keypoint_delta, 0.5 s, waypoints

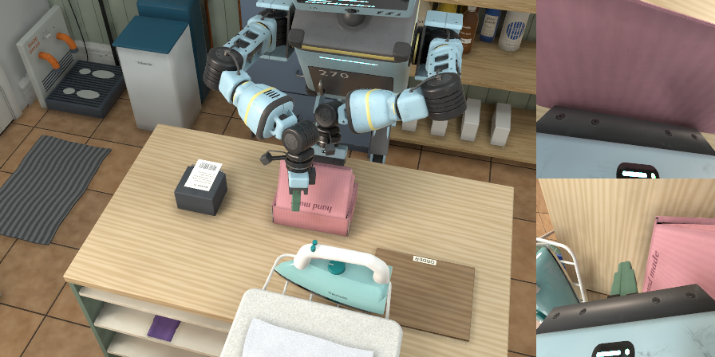R 25 1229 1050, -7 97 -25, -2 25 97, 0. L 104 1286 1174, -12 88 -46, -97 0 26, 50. Base. Camera 1363, -3 73 68, 100 4 0

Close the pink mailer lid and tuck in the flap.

R526530505496499499507500498 L501497501499502501499502502
